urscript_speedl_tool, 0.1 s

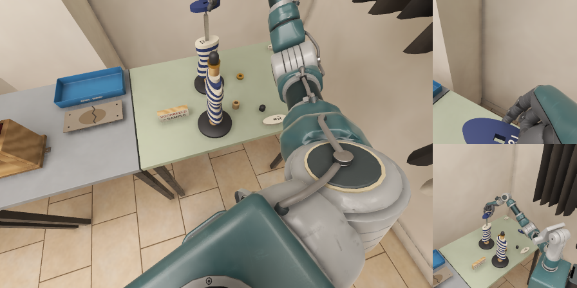R -34 300 667, -43 88 -22, -45 0 89, 29, tips 15 16 124, 15 74 125, 7 45 62, -11 43 56, -22 41 51. Base. Head -34 63. Camera 652, 0 89 45, 100 0 0

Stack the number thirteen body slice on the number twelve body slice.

speedl(in_tool([-0.002, -0.003, 0.008, 0.00, 0.00, 0.00]), a=5)
rq_move(219)
set_thumb([0.000, 0.000, 0.000])
set_index([0.000, 0.000, 0.000])
set_middle([0.000, 0.000, 0.000])
set_ring([0.000, 0.000, 0.000])
set_little([0.000, 0.000, 0.000])
set_base([0.000, 0.000, 0.00])
set_head([0.00, 0.00])
